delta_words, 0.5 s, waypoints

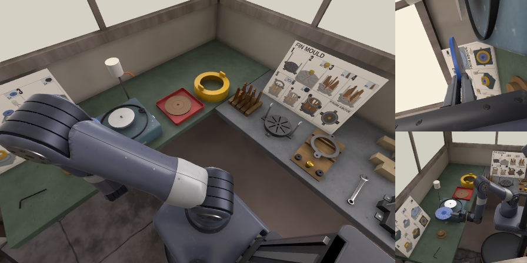R -419 567 332, -66 0 75, 0 100 0, 6. Base. Camera 713, 0 82 57, 100 0 0

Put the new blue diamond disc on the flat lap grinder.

R right 102 down 2 away 85 tipnear 1 tipright 1 close 6 B500500500
